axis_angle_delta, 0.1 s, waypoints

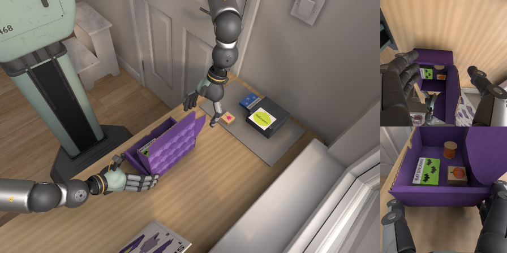R 492 42 811, 1 86 -52, 99 7 14, 126, tips 0 -80 142, 23 78 144, 0 76 145, -23 68 147. L 513 308 912, 1 -31 -95, 100 4 0, 89, tips 0 54 145, 23 -52 147, 0 -52 147, -23 -52 147. Base. Camera 848 -104 1608, -38 41 -83, 68 73 5

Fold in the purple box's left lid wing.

right position: 0.0 0.1 -0.1; rotation: -0.20 -0.28 -0.94 0.2; gripper: 12.2; thumb: 0.0 1.5 0.6; index: 0.0 -0.6 0.3; middle: 0.0 -0.7 0.3; ring: 0.0 -1.5 0.3
left position: -1.0 -0.6 -0.2; rotation: 0.48 -0.14 0.86 0.5; gripper: 9.3; thumb: 0.0 0.2 0.0; index: 0.0 -0.2 0.0; middle: 0.0 -0.2 0.0; ring: 0.0 -0.2 0.0
base: 0.0 0.0 0.0
